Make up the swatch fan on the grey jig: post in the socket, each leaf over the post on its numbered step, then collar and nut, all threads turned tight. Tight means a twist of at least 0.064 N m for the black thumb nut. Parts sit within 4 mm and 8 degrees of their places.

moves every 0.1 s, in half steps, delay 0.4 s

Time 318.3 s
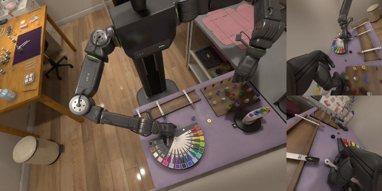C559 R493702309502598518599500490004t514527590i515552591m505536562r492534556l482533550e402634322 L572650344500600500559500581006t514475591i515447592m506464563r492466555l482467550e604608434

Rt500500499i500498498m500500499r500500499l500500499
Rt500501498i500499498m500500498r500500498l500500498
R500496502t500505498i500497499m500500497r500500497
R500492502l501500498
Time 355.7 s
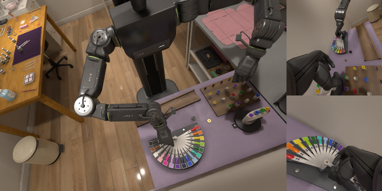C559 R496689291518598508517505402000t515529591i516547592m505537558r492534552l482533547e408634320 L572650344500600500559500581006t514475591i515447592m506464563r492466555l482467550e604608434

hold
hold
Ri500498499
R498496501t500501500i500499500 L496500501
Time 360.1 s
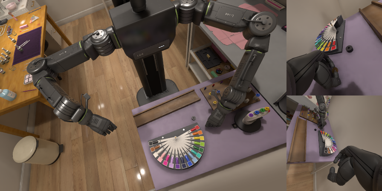C559 R430650299500600500592500461006t515526591i515553592m505537562r492534556l482533550e357610360 L547703315490599508561500579005t514474591i515447592m506464563r492466555l482467550e596621385

L501486502t501498499i501503499r500500497
L500482502m500500497l500500498
L500482502r500499498
L499486504t500497499
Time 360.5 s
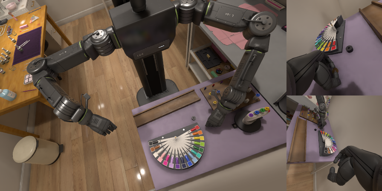C559 R430650299500600500592500461006t515526591i515553592m505537562r492534556l482533550e357610360 L547703315490599508561500579005t514475590i515449591m506464561r491466554l482467549e596621385

hold
Ll500500499
hold
hold
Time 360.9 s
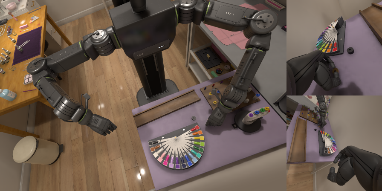C559 R430650299500600500592500461006t515526591i515553592m505537562r492534556l482533550e357610360 L547700315491599507561500579005t515475590i516450592m506464558r492466552l482467547e596620386

L500490502
L500478502
L500454502
L496434499e505460503
L474422489502500500500e497456489
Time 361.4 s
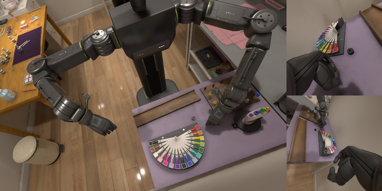C559 R430650299500600500592500461006t515526591i515553592m505537562r492534556l482533550e357610360 L547699315490599508561500579005t515475590i516450592m506464558r492465551l482467546e596619386

L446424476e484460467
L415446462503500503500e466472440
L391472449503500505500e447484416
L376492443505500505500e430494402
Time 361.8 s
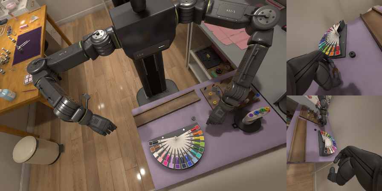C559 R430650299500600500592500461006t515526591i515553592m505537562r492534556l482533550e357610360 L547691315491599507561500579005t515475590i516450592m506464558r492465551l482467546e597613387

L373498440503500505500
L375498441503500505500
L380498444501500504500
L397502453501500504500e419514436
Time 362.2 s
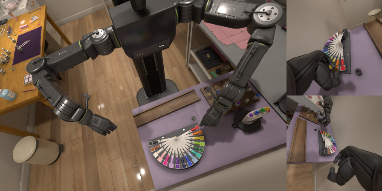C559 R430650299500600500592500461006t515526591i515553592m505537562r492534556l482533550e357609360 L534683309489599509561499579005t515475590i516450592m506464558r492465551l482467546e592610379

L417506462501500504500
L448514476
L474518489
L492514498
